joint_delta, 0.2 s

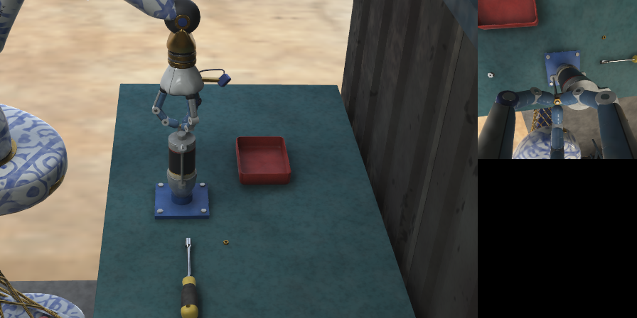R joints -30 21 -6 101 -5 58 126, 477 165 178, 5 -9 -99, -16 -98 9, 13, tips 0 -14 132, 12 7 132, -13 7 132. Torso joints 524. Base. Camera 1089 -1169 1113, -28 77 -57, 93 36 4

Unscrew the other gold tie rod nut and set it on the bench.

R491501490499503501554501t500500500i500500500m500500500 B500500500
